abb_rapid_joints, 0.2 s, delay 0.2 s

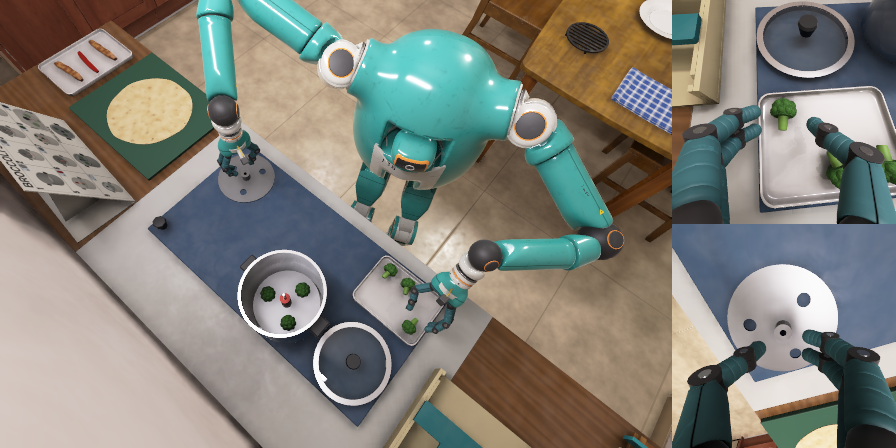R joints 66 124 -82 133 -84 56 -118, 253 -458 85, 1 0 -100, 79 -61 1, 40, tips 0 -29 145, 12 28 146, -12 28 146. L joints 51 63 -45 125 -135 66 -48, 498 159 82, 57 -28 -77, -47 -88 -2, 50, tips 0 34 146, 12 -33 147, -12 -33 146. Torso joints 467. Base. Camera 731 -32 1028, -39 -10 -92, -33 94 4
T_ROB_R: MoveAbsJ [66.3,123.8,-81.8,132.6,-84.5,55.6,-118.1], vmax, fine, tool0;
T_ROB_R: g_MoveTo 39.7;
T_ROB_R: Set_thumb [0.0,-28.9,145.1];
T_ROB_R: Set_index [11.5,28.1,146.3];
T_ROB_R: Set_middle [-11.5,27.7,146.4];
T_ROB_L: MoveAbsJ [51.1,62.6,-44.6,125.3,-135.3,66.1,-47.7], vmax, fine, tool0;
T_ROB_L: g_MoveTo 50.3;
T_ROB_L: Set_thumb [0.0,34.2,145.8];
T_ROB_L: Set_index [11.5,-33.3,146.6];
T_ROB_L: Set_middle [-11.5,-33.2,146.5];
Set_torso [466.9];
Set_base [0.0,0.0,0.0];

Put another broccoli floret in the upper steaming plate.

T_ROB_R: MoveAbsJ [65.6,123.0,-82.2,132.5,-85.7,54.7,-117.2], vmax, fine, tool0;
T_ROB_R: g_MoveTo 39.5;
T_ROB_R: Set_thumb [0.0,-29.0,145.1];
T_ROB_R: Set_index [11.5,28.3,146.4];
T_ROB_R: Set_middle [-11.5,28.0,146.4];
T_ROB_L: g_MoveTo 50.8;
T_ROB_L: Set_thumb [0.0,34.4,145.8];
T_ROB_L: Set_index [11.5,-33.8,146.6];
T_ROB_L: Set_middle [-11.5,-33.3,146.4];
Set_base [0.1,0.1,0.0];
